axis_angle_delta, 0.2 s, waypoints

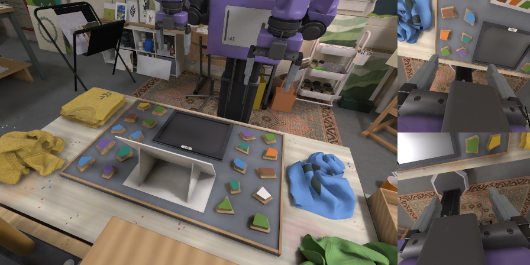R 351 -240 279, -1 0 -100, 0 -100 0, 94. L 541 108 302, 0 0 -100, -1 -100 0, 94. Base. Camera 1062 70 552, -72 -20 -67, -30 95 4

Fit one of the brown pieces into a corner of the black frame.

right position: -0.2 -0.1 0.0; rotation: 0.67 -0.67 -0.33 0.1
left position: -0.3 -0.1 0.1; rotation: 0.17 -0.98 0.11 0.1
base: 5.4 -0.1 -1.9
